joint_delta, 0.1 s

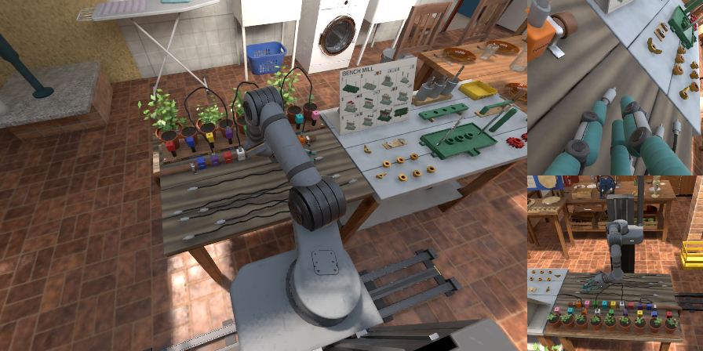R joints 15 -24 67 103 -98 72 -121, 567 -240 48, 3 -86 -50, 2 -50 86, 21. Torso joints 765. Base. Head -17 54. Camera 9 148 790, 56 -17 -81, -29 -96 0

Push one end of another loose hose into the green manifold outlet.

R507523520460499501471500 B500500500
